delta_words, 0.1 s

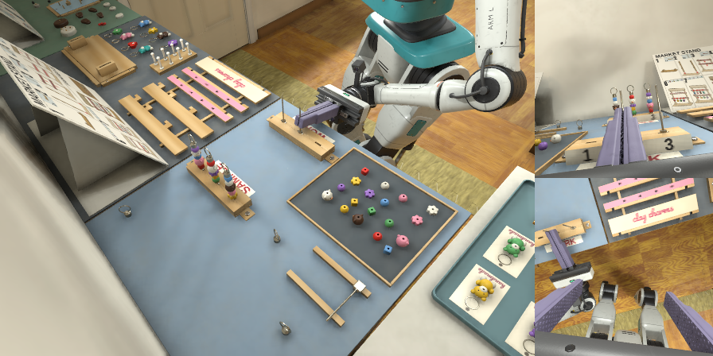R 35 303 824, 0 100 0, -30 0 95, 128. L 35 514 592, -72 -25 -65, -67 0 74, 1. Base. Camera 565, -6 77 64, 100 8 0

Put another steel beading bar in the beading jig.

R right 0 L right 0 tipaway 0 open 15 B500500500
